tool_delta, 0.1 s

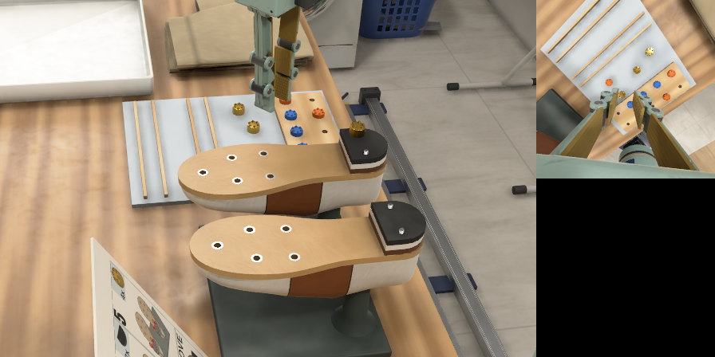R 45 753 1187, 1 100 -1, 60 1 80, 33. Base. Camera 1737, 3 62 79, 100 -5 0

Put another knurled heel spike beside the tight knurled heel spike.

R534515528499502468500 B500500500
